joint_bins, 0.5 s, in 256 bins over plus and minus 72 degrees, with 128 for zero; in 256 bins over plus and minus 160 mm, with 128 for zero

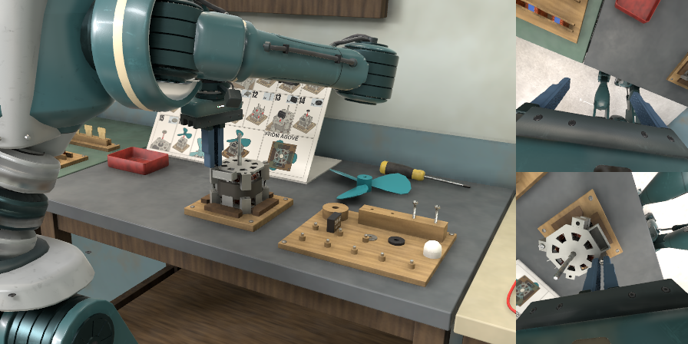R joints 74 46 -82 126 -101 94 15, 349 -147 106, 0 0 -100, -90 44 -1, 7. L joints 106 58 -87 132 -72 97 -105, 320 200 244, 0 0 -100, 0 -100 0, 110. Torso joints 384. Base. Camera -601 -594 435, 89 33 -32, 35 -93 1

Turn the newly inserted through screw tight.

124 128 132 128 127 131 221 0 128 128 128 128 128 128 128 255 128 128 128 128
